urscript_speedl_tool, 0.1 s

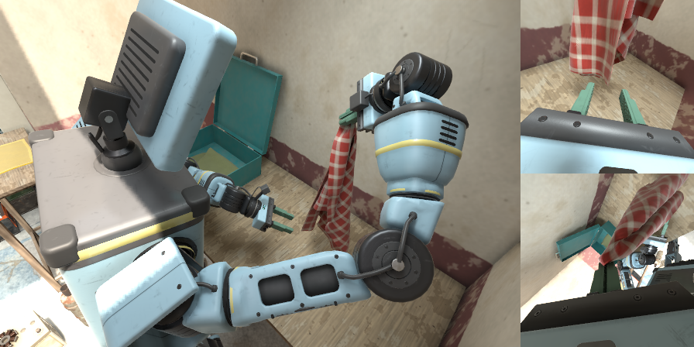R 212 338 582, -30 74 61, -4 63 -78, 2. L 113 734 578, 91 41 -12, -13 0 -99, 46. Base. Camera 924, 1 66 75, 100 -2 0

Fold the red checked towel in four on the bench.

speedl(in_tool([0.000, 0.000, 0.000, 0.00, 0.00, 0.00]), a=5) # right
rq_move(255) # right
speedl(in_tool([0.004, 0.003, 0.063, 0.08, 0.17, -0.02]), a=5) # left
rq_move(147) # left
set_base([0.000, 0.000, 0.00])
